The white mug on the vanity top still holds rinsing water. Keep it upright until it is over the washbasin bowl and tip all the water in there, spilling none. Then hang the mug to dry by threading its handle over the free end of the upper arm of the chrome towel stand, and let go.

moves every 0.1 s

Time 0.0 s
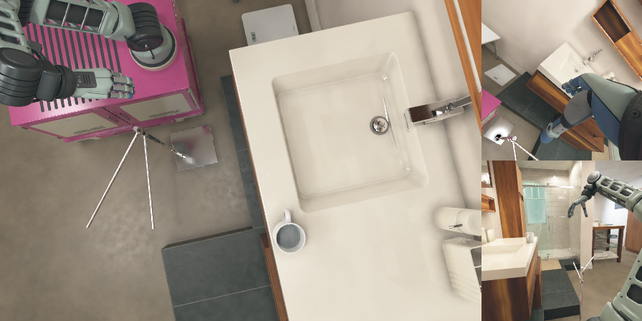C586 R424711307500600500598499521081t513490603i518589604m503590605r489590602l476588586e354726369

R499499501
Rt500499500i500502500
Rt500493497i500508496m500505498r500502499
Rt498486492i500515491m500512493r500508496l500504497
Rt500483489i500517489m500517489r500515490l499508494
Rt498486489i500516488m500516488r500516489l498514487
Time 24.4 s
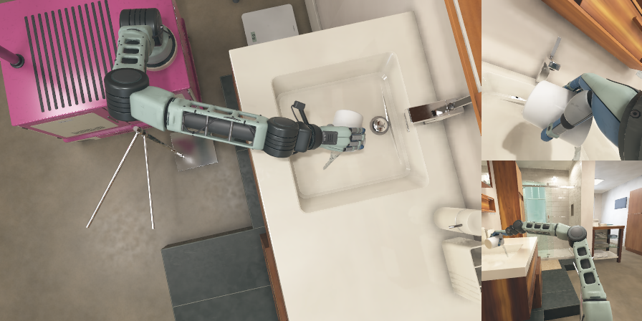C586 R572752287554580524584450477073t513492604i517579607m504577606r490576603l476587587e426742311

R496499495514499496500
R497498495513500496500t498551497l499500500
R497497495514500495500
R496497494514500495500e496515487
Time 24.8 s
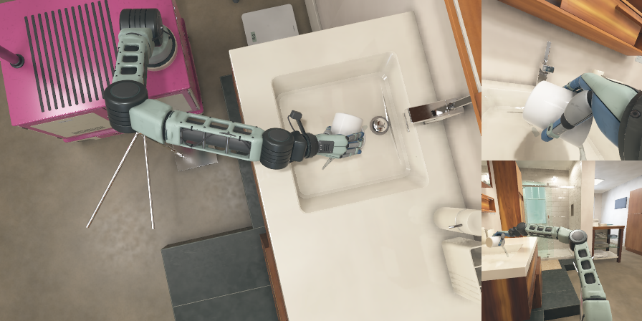C586 R571752285559570540581451467073t512492604i517579607m504577606r490576603l476587586e424749305

R496497493514500495500e497515488
R496495494513500495500
R496496494512500496500
R497496496510500497500i500478501l500501500
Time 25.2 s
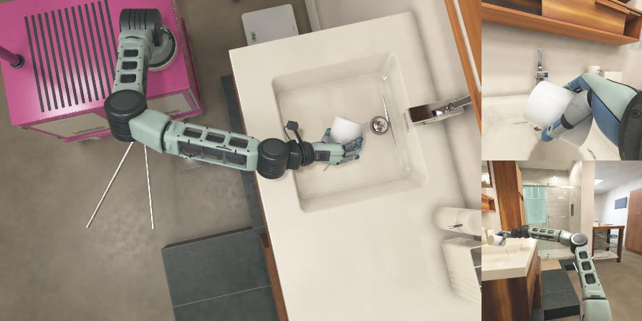C586 R570750283563557552577453458073t512492604i517579607m504577606r490576603l476587586e422755300

R498497497507500498500
R498497499504500498500
Rt501550498l499501499
R499498501
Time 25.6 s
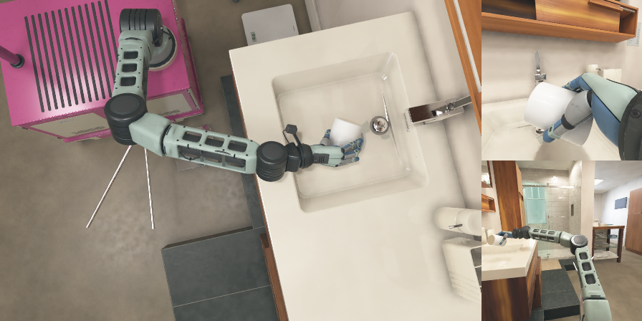C586 R570750282564553555576454455073t509492604i518579607m504577606r490577603l476589585e422758298

Rt503550498m500485498l499502499
Rt504550498i498479501m500486498l500499500
hold
R496496500499500499500
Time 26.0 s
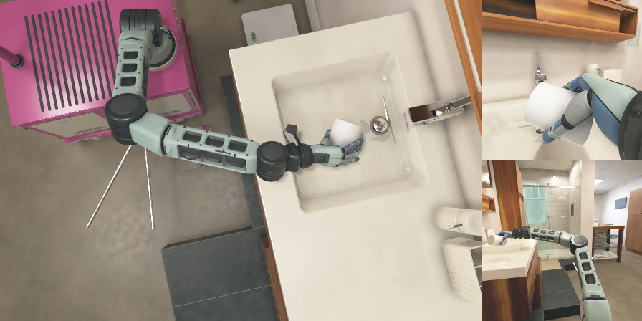C586 R570750282564553555576453455073t509492604i518579607m503577606r490577603l476588585e422758298

R492494499497501497500t505550498
R484492497495503495500
R476489495492505492500
R467486493490507489500t505550498r500493500
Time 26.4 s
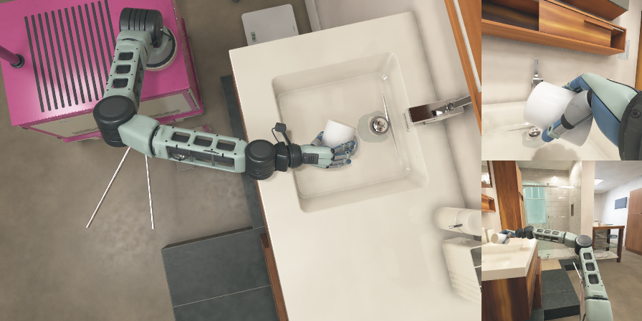C586 R563747280572552546569442456073t511492604i517579607m503577606r490576603l476588585e414759297

R460486492488508487500
R455487491487509486500
R451487491486510486500
R450489492487510488500
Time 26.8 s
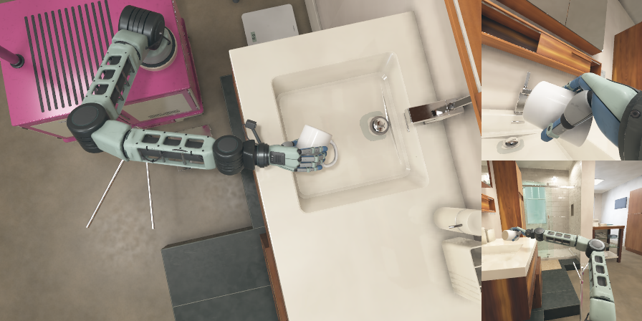C586 R544741275587543525549422461073t513492604i517579607m503576606r489576603l476588585e394767293

R447490491487511488500
R446492491487512488500
R443495490487512489500
R441496490487512490500
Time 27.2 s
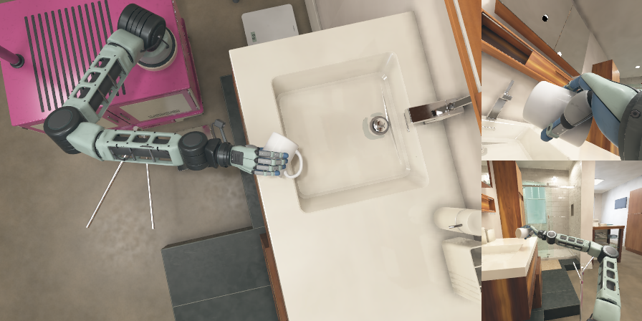C586 R520739269595530500528409471073t513492604i517579607m503576606r490576603l476588585e372778294

R439498489487513490500
R441499490488512491500
R441501489488512492500
R440502489489512493500
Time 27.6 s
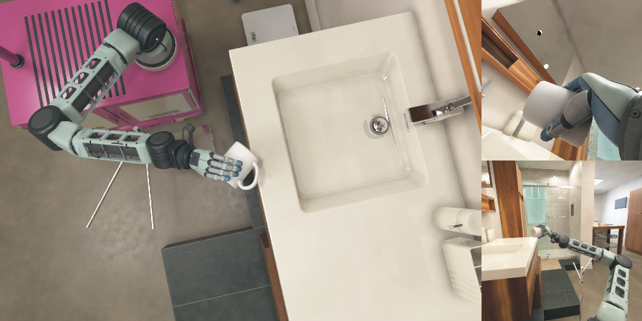C586 R494739264596515477512402485073t513492604i517579607m503576606r490576603l476588585e352793298

R441503489490512493500
R439504489489512494500e464536518
R441506488490512495500e462521526
R441506488490512495500e460508534
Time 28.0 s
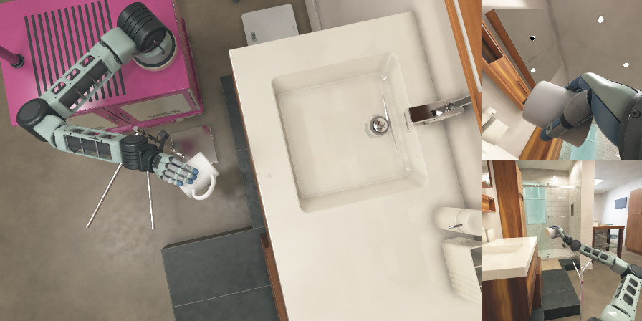C586 R467741258591502458502400499073t513492604i517579607m503576606r490576603l476588585e335807307

R441507488490511495500e462503537
R443509488491511496500e466502537
R443509487491511497500t501550498e469501537
R442510486491511498500e471491541
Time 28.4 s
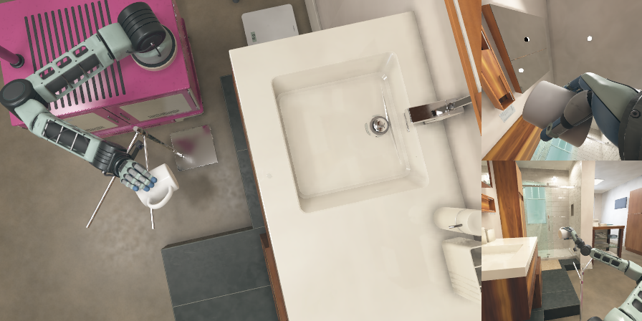C586 R441745252582490444497401514073t513492604i517579607m503576606r490576603l476588585e320808323

R443511486491511498500e475476544
R443512486491511498500e481464545
R443513485492510499500e488456542
R444515484492510499500e496453536
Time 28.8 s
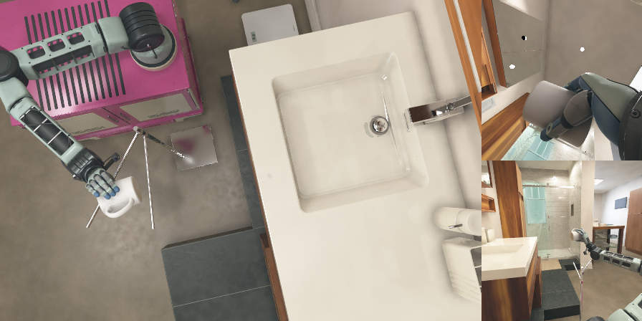C586 R416750245572480434498404527073t513492604i517579607m503576606r490576603l476588585e311794342

R444516483491510500500t500550498e501461527
R445516483491510500500e503472517
R445517482491510500500e500492509
R446519481491509501500e495511501
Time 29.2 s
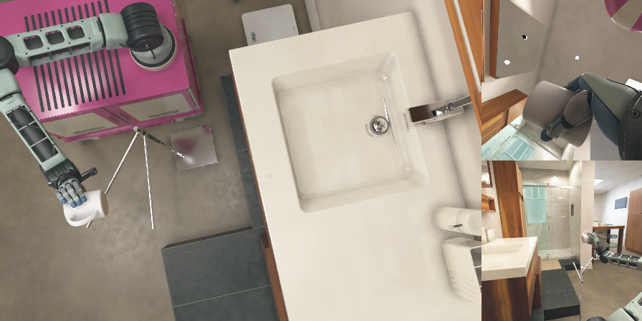C586 R392758237562471427504408540073t513492604i517578607m503576606r490576603l476588585e311783351

R446522479491509502500e499507496
R449523479490508503500e502505491
R450526478489507504500e501513486
R453530476489506506500e505512479
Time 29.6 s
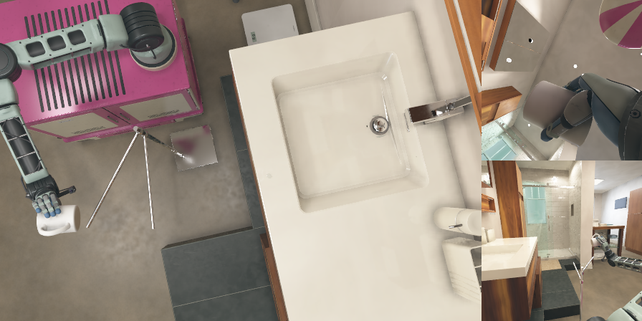C586 R369770228556463426514416553073t513492604i517578607m503576606r490576603l476588585e311788348

R455533475488505507500t499549498r501493500e507516474
R462537475488504508500e512517467
R467544473487502511500e516522460
R478547475486499514500e519530456
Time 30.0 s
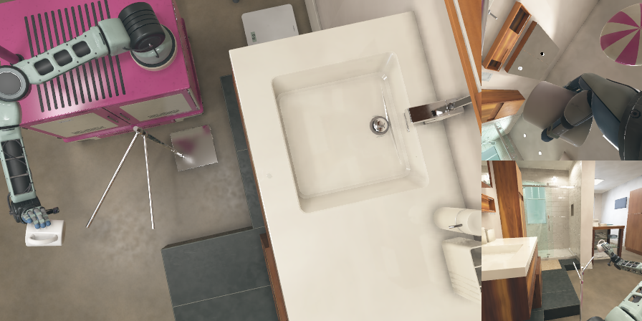C586 R353788217560458431528431567073t512492604i517578607m503576606r490576603l476588585e316796334

R490549478487497515500e521535456
R501548483488496515500
R509545487490495515500
R515540492492494514500
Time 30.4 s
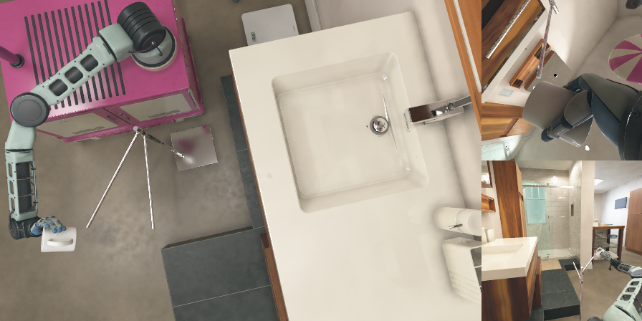C586 R355809211573463443537451579073t512492604i517578607m503576606r490576603l476588585e325810317

R518534496494494513500
R516526498495495511500
R513519499497496508500
R508510500499498505500
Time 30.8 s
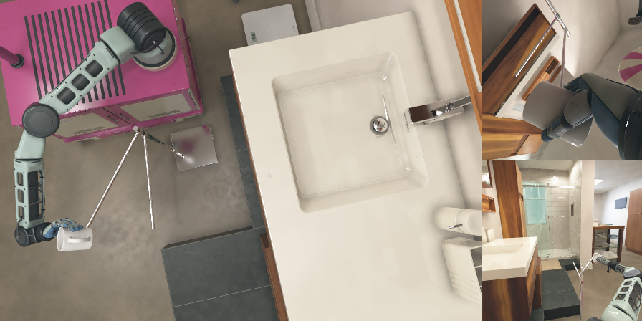C586 R362821210582471450537461584073t512492604i517578607m504576606r490576603l476588585e331814309

R503503501499499502500
hold
hold
hold
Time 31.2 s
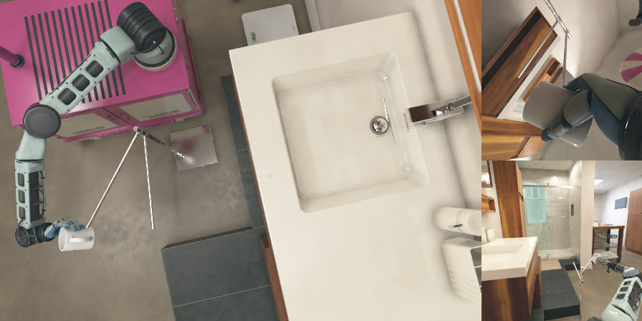C586 R362821210582472451537462585073t512492604i517578607m504576606r490576603l476588585e332815309

hold
hold
R501498501
hold
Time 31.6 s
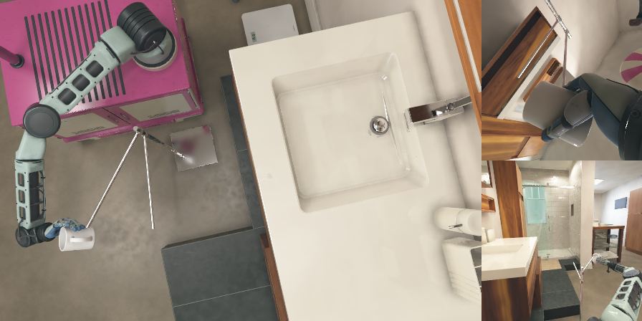C586 R362821210582472451537462585073t512492604i517578607m504577606r490576603l476588585e332815309

hold
hold
Rt501549498
hold
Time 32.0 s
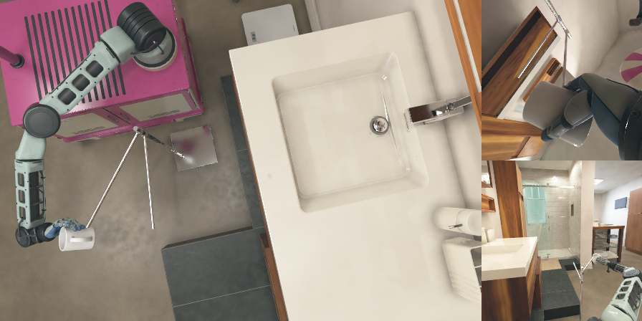C586 R362821210582472451537462585073t512492604i517578607m504576606r490576603l476588585e332814309

hold
hold
hold
R502499504
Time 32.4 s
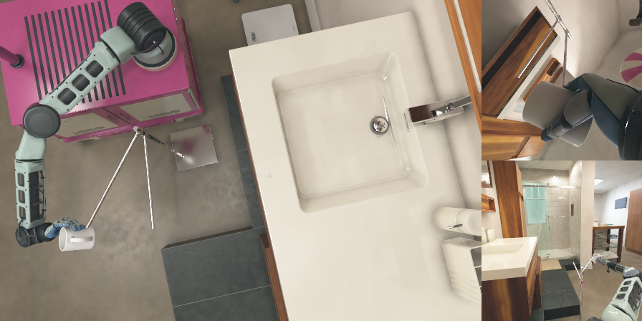C586 R362821210582472451537462585073t512492604i517578607m504576606r490576603l476588585e332814309

R505499509e491496510
R506499514
R507499516
R507499516
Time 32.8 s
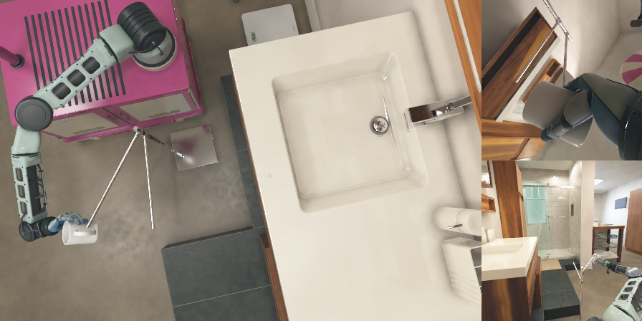C586 R365822216582471451537462585073t512492604i517578607m504576606r490576603l476588585e327811314

R508500517
R510500520500500498500
R514500522500500495500
R515501522499500491500
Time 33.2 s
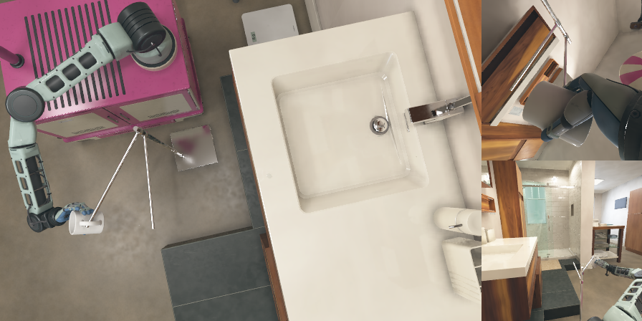C586 R370822224580467451535460584073t512492604i517578607m504576606r490576603l476588585e322808321

R516502521499500489500
R515505519499500489500
R513506518499500490500
R510504515499499493500
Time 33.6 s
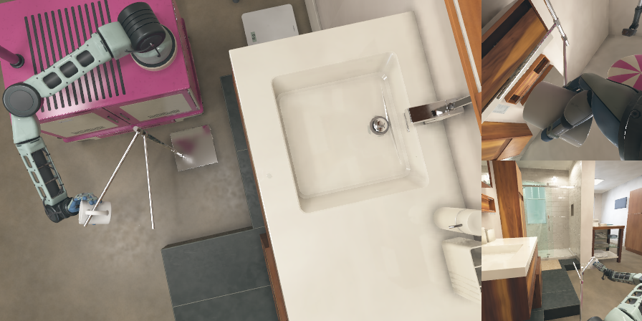C586 R377824232574454451529456585073t512492604i517578607m503577606r490576603l476588585e317812326

R506503511
R503502506500500499500
R501502503500500500500
hold
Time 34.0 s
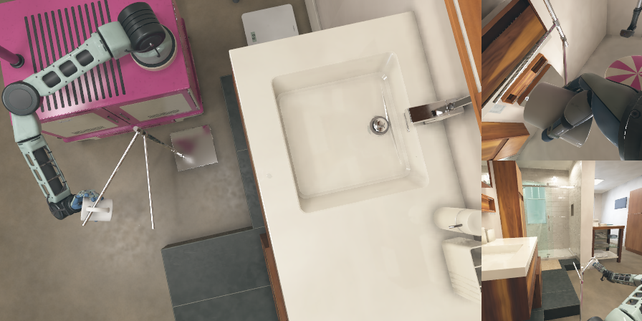C586 R378824234573453451528455585073t511492604i516578607m503577606r489576603l476588585e316813328

hold
Rt500524503i500490501m501493499r500496500
Rt501500500i500501500m500499500r500499500
Rt500499499i500501500m500501500r500502500l500502499
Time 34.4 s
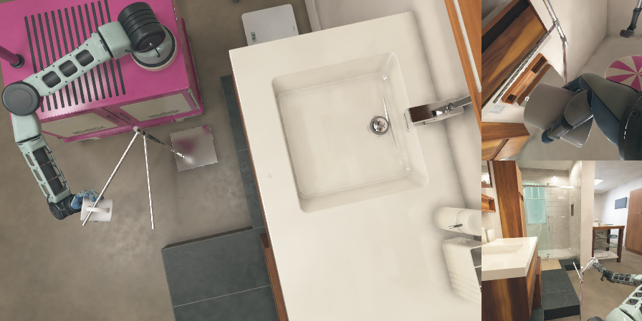C586 R378824234573453451528455585076t511490603i516579607m502577606r489577603l476588585e316813327

Rt501498499i500503499m500503500r500503500l500503498
Rt500497498i500504499m500504500r500504500l500504497
Rt500493496i500512495m500512499r500510499l500508494
Rt501487493i501519491m501521493r500522493l499511492
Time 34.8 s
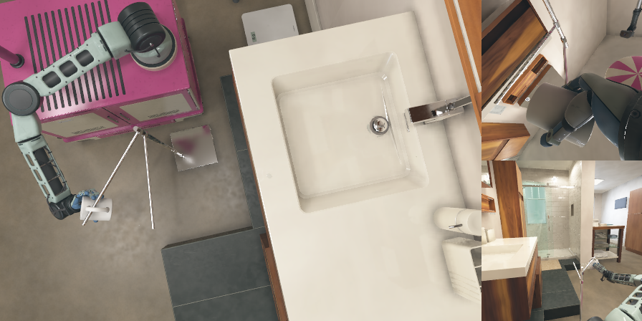C586 R378825234574453451528455585081t511485600i516586605m502586606r489585602l476595580e316813327

Rt501490494i501515492m501518492r501519493l499507494
Rt499496497i501511493r501513494l500502499
Rt501500500i501505496
Rt501501501
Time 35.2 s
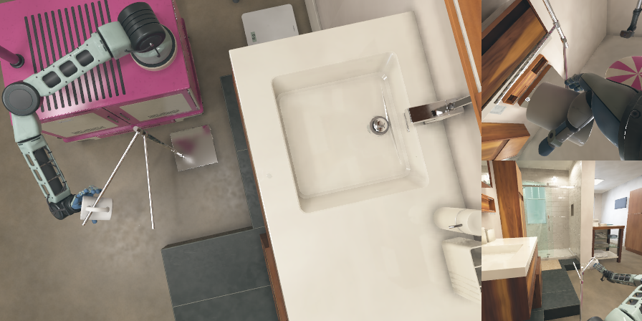C586 R378825234574453451528455585081t512478596i518600598m503601598r490602596l476599577e316813327

Ri500502499l501499501
R498500502r500500499
R495502503
R490503507
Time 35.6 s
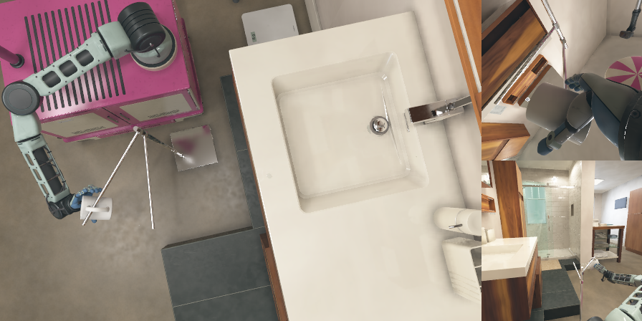C586 R376826235574453451528455585081t513478597i518601597m503601598r490602595l476599577e316813328

R485504511
R480499514
R477489516
R479482514
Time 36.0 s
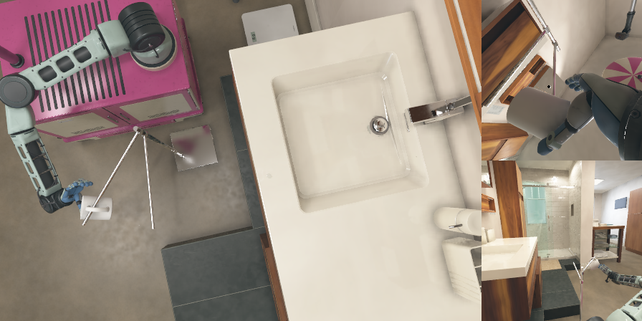C586 R367823241574453451528455585081t513478597i518601597m503601598r490602595l476599577e312812334

R485479510
R492481507
R495485504e500487504
R497491502e501492501
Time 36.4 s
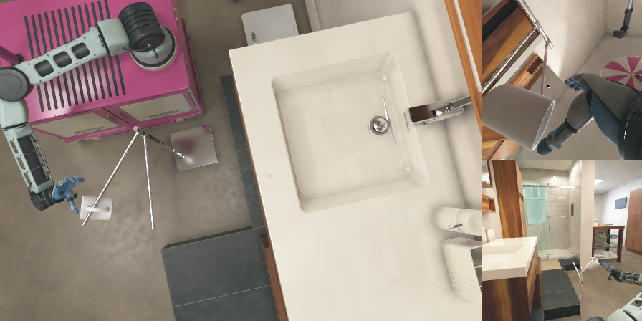C586 R364817243574453451528455585081t513478597i518601597m503601598r490602595l476599577e311807338

hold
hold
hold
R495497502
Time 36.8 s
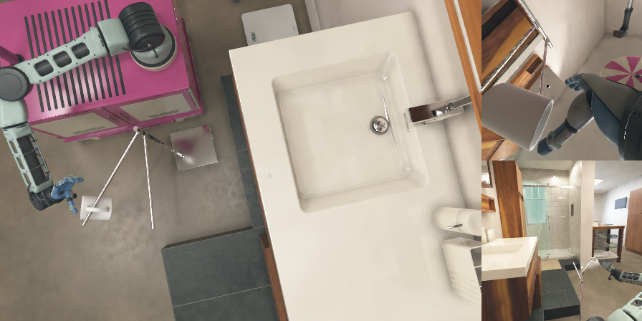C586 R364816243574453451528455585081t513478597i518601597m503601598r490602595l476599577e311806338

R488494503
R478491504
R471488504
R468487505
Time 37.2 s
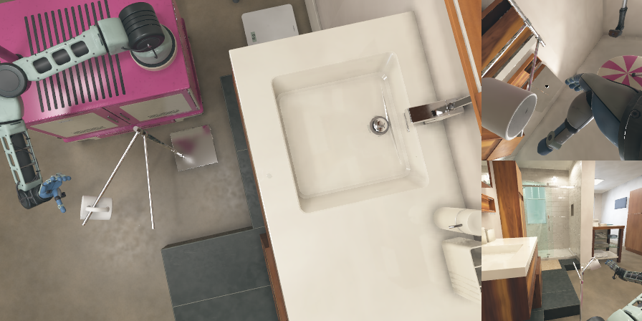C586 R353812244574453451528455585081t513478597i518601597m503601598r490602595l476599577e310805341

R469487505
R476490505
R485494503
R492497502
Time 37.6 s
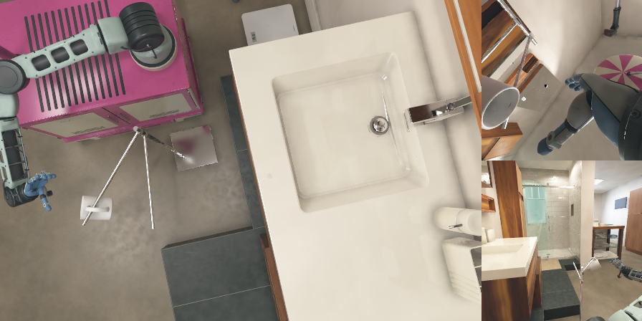C586 R344809246574453451528455585081t513478597i518601597m503601598r490602595l476599577e308805343

hold
hold
hold
hold
